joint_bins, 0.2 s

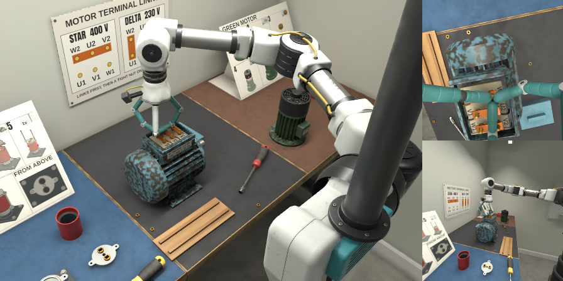R joints 99 28 -90 77 -86 94 -93, 601 -74 189, 0 0 -100, 78 -63 0, 4, tips 0 -9 166, 7 4 166, -7 4 167. Torso joints 332. Base. Camera -134 443 947, 54 -54 -65, -67 -74 5

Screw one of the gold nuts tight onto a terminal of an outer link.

128 128 127 127 129 129 212 0 128 128 128 128 128 128 128 128 128 128 128 128 128
